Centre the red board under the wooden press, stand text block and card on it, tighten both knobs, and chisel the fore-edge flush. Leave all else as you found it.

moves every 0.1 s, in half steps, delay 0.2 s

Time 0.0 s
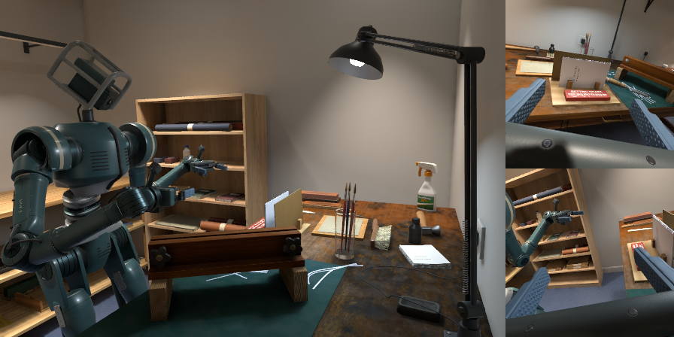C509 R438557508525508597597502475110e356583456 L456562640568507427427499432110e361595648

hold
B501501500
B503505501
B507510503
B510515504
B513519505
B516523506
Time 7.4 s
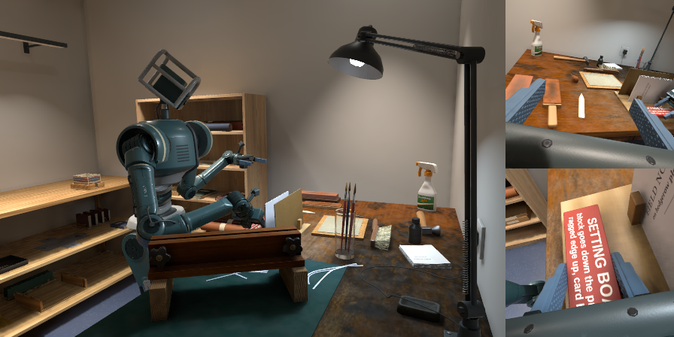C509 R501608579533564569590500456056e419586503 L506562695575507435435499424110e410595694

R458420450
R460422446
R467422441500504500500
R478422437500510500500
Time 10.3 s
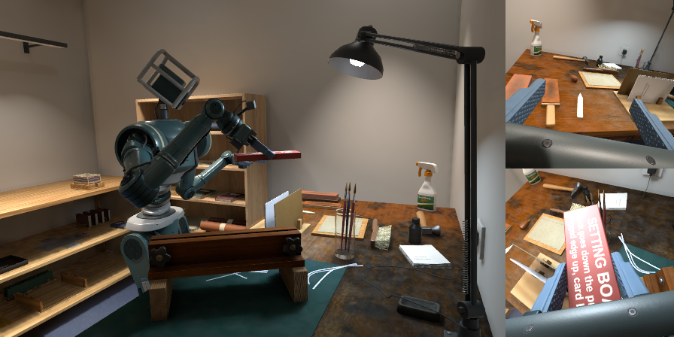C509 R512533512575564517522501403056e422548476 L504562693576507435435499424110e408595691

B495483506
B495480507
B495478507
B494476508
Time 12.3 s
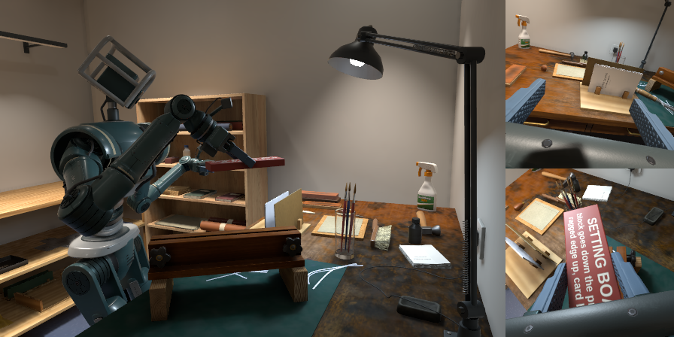C509 R496533468571564529538501407056e413548418 L459562645585507448448499414110e365595628

B490462513
B491463513
B491464512
B491465512
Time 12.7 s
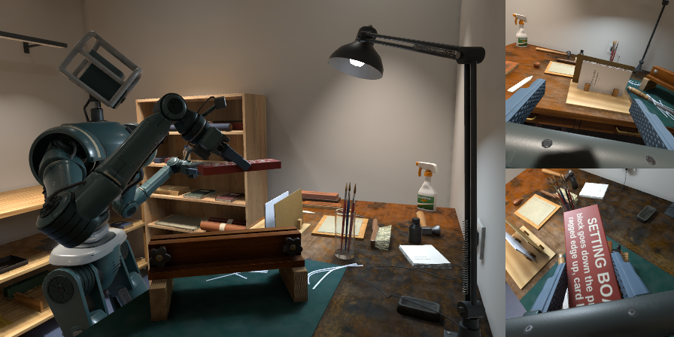C509 R492533456570564532541501409056e412548403 L449562632587507452452499412110e356595611

B491466512
B492467511
B492469510
B492471510
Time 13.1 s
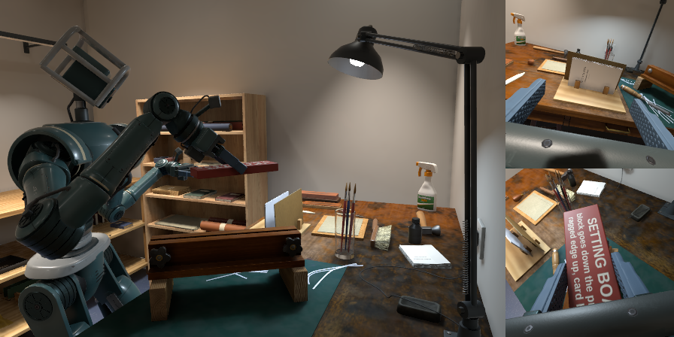C509 R490533445568564535545501411056e412548390 L439562619589507455455499411110e348595596

B493473509
B494475508
B494477508
B494480507
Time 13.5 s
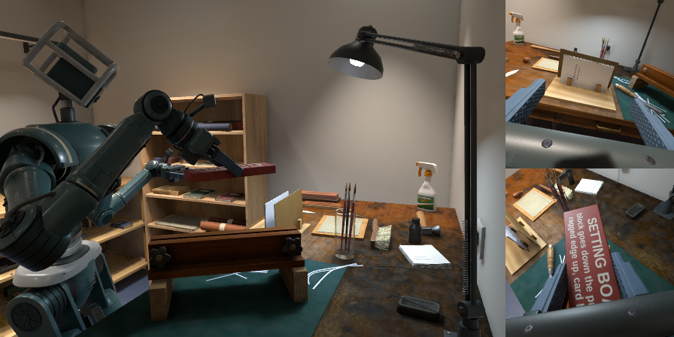C509 R489533437567564536547501412056e412548379 L434562610590507457457499410110e342595583

B495482506
B496484506
B497486505
B497489504
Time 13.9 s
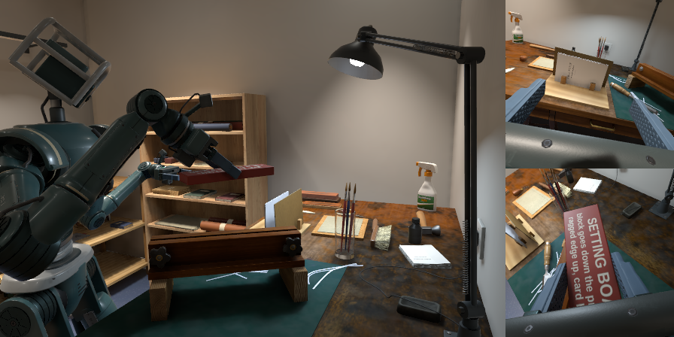C509 R488533432567564538549501413056e412548372 L429562603591507459459499409110e338595575

B498492502
B499495502
hold
hold
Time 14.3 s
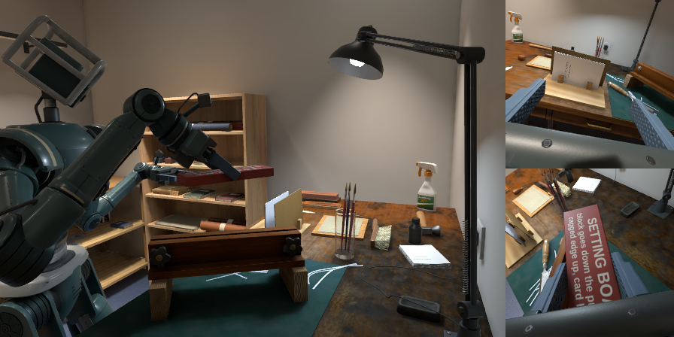C509 R487533429566564538550501413056e412548369 L427562600591507460460499408110e337595571

hold
hold
hold
R501524498
R500554496
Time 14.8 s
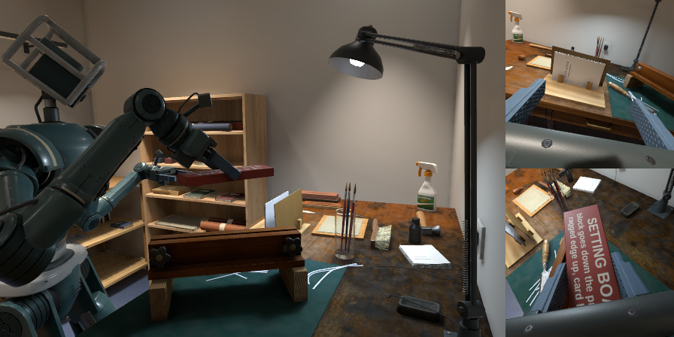C509 R488533429566564538550501413056e412548369 L427562600591507460460499408110e337595571

R501580494
R499594493500502500500
R499600493
R501600494
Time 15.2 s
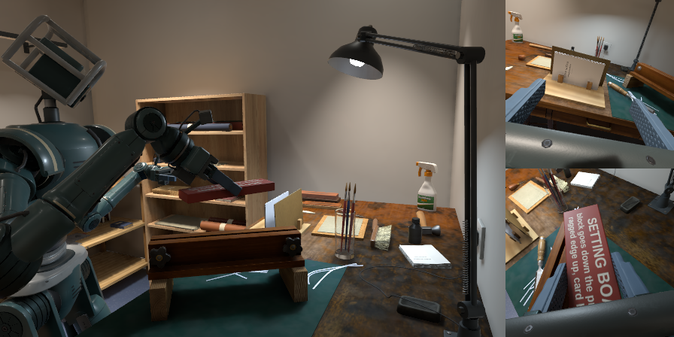C509 R488549428566564538549501413056e403554365 L427562600591507460460499408110e337595571

R502602492
R500604491
R499602493500502500500
R500600496
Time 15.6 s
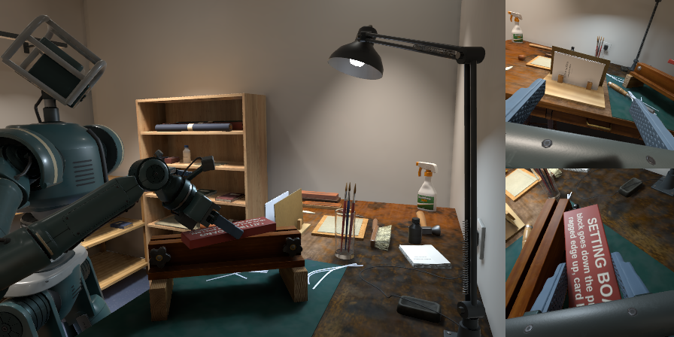C509 R488569427566564538549501413056e394559364 L427562600591507460460499408110e337595571

R501602498
R501602498
R499602497
R498596499
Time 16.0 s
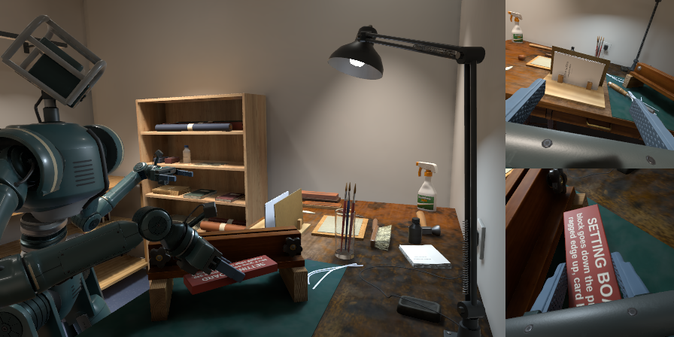C509 R488595426567564538548501413056e388566366 L427562600591507460460499408110e337595571

R498576499
R500550500
R500526500
hold
